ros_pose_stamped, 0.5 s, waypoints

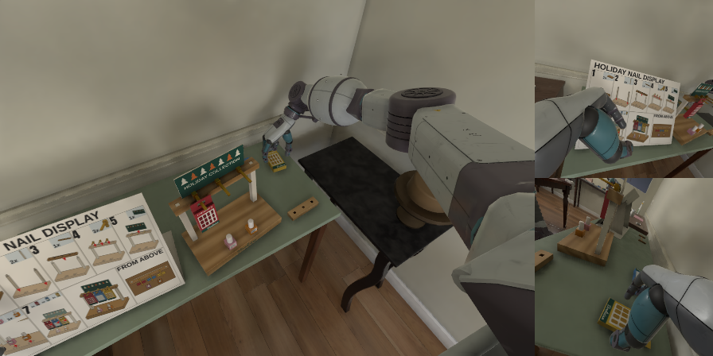R 770 -332 829, -9 1 -100, -2 100 1, 49, tips 21 10 154, 22 105 155, 9 54 93. L 343 427 963, 10 -76 -65, -99 -13 0, 15, tips 22 -33 153, 23 -84 155, 9 -54 93. Base. Camera 139 -30 1511, 60 -25 -76, -38 -92 0
right_pose: {position: {x: 0.7702, y: -0.3322, z: 0.8289}, orientation: {x: 0.009, y: -0.999, z: -0.007, w: 0.045}}
right_gripper: {position: 0.0489}
right_thumb: {thumb_x: 0.0211, thumb_y: 0.0102, thumb_z: 0.1536}
right_index: {index_x: 0.0218, index_y: 0.1048, index_z: 0.1550}
right_middle: {middle_x: 0.0088, middle_y: 0.0543, middle_z: 0.0930}
left_pose: {position: {x: 0.3428, y: 0.4272, z: 0.9628}, orientation: {x: 0.682, y: -0.598, z: 0.318, w: 0.276}}
left_gripper: {position: 0.0152}
left_thumb: {thumb_x: 0.0216, thumb_y: -0.0332, thumb_z: 0.1529}
left_index: {index_x: 0.0233, index_y: -0.0836, index_z: 0.1548}
left_middle: {middle_x: 0.0088, middle_y: -0.0541, middle_z: 0.0925}
base: {forward: 0.0000, left: 0.0000, turn_left: 0.000}

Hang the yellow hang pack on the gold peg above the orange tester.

right_pose: {position: {x: 0.7721, y: -0.3324, z: 0.8051}, orientation: {x: 0.007, y: -0.999, z: -0.003, w: 0.042}}
right_gripper: {position: 0.0488}
right_thumb: {thumb_x: 0.0211, thumb_y: 0.0110, thumb_z: 0.1535}
right_middle: {middle_x: 0.0089, middle_y: 0.0543, middle_z: 0.0923}
left_pose: {position: {x: 0.3437, y: 0.4276, z: 0.9627}, orientation: {x: 0.682, y: -0.598, z: 0.319, w: 0.276}}
left_gripper: {position: 0.0151}
left_thumb: {thumb_x: 0.0208, thumb_y: -0.0331, thumb_z: 0.1529}
left_index: {index_x: 0.0228, index_y: -0.0828, index_z: 0.1541}
left_middle: {middle_x: 0.0080, middle_y: -0.0542, middle_z: 0.0929}
